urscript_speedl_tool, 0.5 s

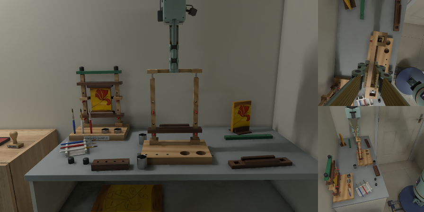R 58 56 920, 0 100 0, -3 0 -100, 12. Base. Camera 402, 0 23 97, 100 2 0

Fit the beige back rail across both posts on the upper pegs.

speedl(in_tool([0.000, 0.000, 0.062, 0.00, 0.00, 0.00]), a=5)
rq_move(255)
set_base([0.000, 0.000, 0.000])
